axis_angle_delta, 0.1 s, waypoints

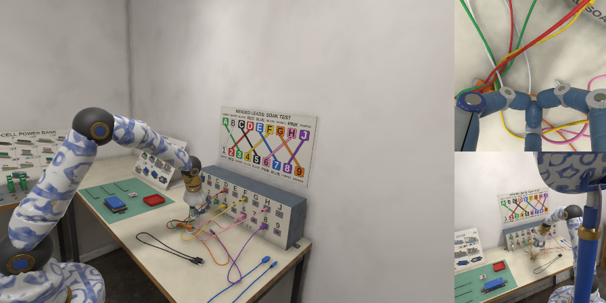R 591 0 76, 32 20 -92, 7 -98 -19, 3, tips 0 -8 135, 14 8 133, 0 4 131. Base. Camera 30 -677 561, 70 67 -24, 70 -71 6

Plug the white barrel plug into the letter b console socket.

position: 2.3 1.3 -3.5; rotation: -0.42 0.37 0.83 6.2; gripper: 0.0; thumb: 0.0 0.3 -0.3; index: -0.8 -0.4 -0.1; middle: -0.4 -0.1 0.2
base: 0.0 0.0 0.0
